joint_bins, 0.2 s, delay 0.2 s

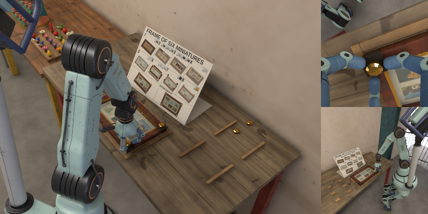R joints -4 7 138 -1 25 -6, 287 21 43, 0 1 -100, 98 18 0, 32, tips 0 -24 133, 21 12 133, -21 12 133. Torso joints 220. Base. Camera -453 -441 1075, 67 29 -69, 41 -91 1

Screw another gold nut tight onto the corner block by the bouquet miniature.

127 128 128 125 128 46 57 128 128 128 128 128 128 128 128 128 128 128 128 128
